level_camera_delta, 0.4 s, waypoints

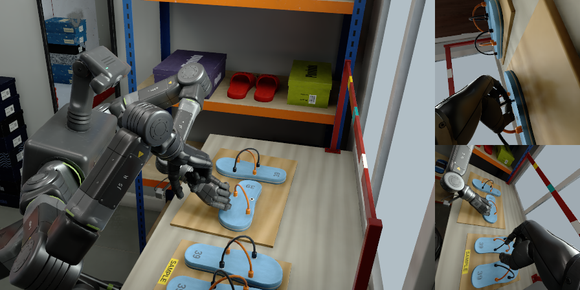R -52 511 782, 0 100 0, 73 0 69, 10, tips 15 29 124, 15 65 125, 6 44 74, -10 41 66, -22 39 59. L 56 721 1042, 80 53 29, -35 1 94, 1, tips 18 -34 106, 19 -56 108, 6 -45 63, -10 -43 56, -22 -42 51. Base. Camera 766, 1 45 89, 100 -3 0

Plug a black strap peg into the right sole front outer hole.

R500500500500500500501t500500500i500500500m500500499r500500500l500500500 L500504502496500497499t503482490i504516490m500500500r500500500l500500500 B500500500
